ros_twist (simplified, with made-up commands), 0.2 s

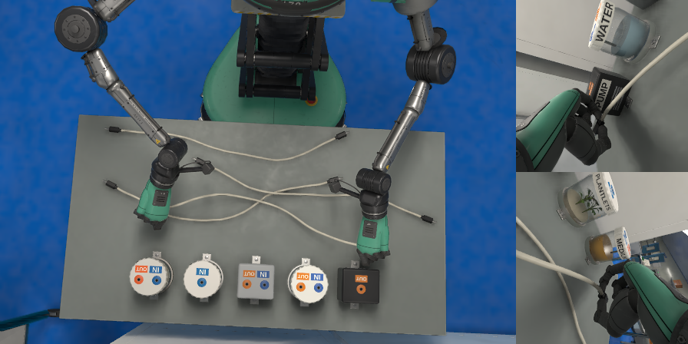R 575 -328 62, 12 -49 -86, 99 7 10, 2, tips 16 34 107, 23 56 109, 6 46 62, -10 43 55, -22 43 50. L 647 253 57, 34 45 -83, -92 32 -21, 2, tips 18 -35 105, 18 -58 108, 6 -45 62, -10 -43 55, -22 -42 50. Base. Camera 677 -68 1474, -15 1 -99, -5 100 2

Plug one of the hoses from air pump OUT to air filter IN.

right_twist: {linear: {x: 0.010, y: 0.018, z: 0.083}, angular: {x: 0.53, y: -0.06, z: -0.40}}
right_gripper: {position: 0.000}
right_thumb: {thumb_x: 0.000, thumb_y: 0.000, thumb_z: 0.000}
right_index: {index_x: 0.000, index_y: 0.000, index_z: 0.000}
right_middle: {middle_x: 0.000, middle_y: 0.000, middle_z: 0.000}
right_ring: {ring_x: 0.000, ring_y: 0.000, ring_z: 0.000}
right_little: {little_x: 0.000, little_y: 0.000, little_z: 0.000}
left_twist: {linear: {x: 0.003, y: -0.001, z: 0.072}, angular: {x: -0.52, y: -0.09, z: 0.49}}
left_gripper: {position: 0.000}
left_thumb: {thumb_x: 0.004, thumb_y: -0.025, thumb_z: -0.014}
left_index: {index_x: 0.005, index_y: 0.020, index_z: -0.015}
left_middle: {middle_x: 0.000, middle_y: 0.000, middle_z: 0.000}
left_ring: {ring_x: 0.001, ring_y: 0.001, ring_z: 0.006}
left_little: {little_x: 0.000, little_y: 0.000, little_z: 0.000}
cmd_vel: {linear: {x: 0.000, y: 0.000}, angular: {z: 0.00}}
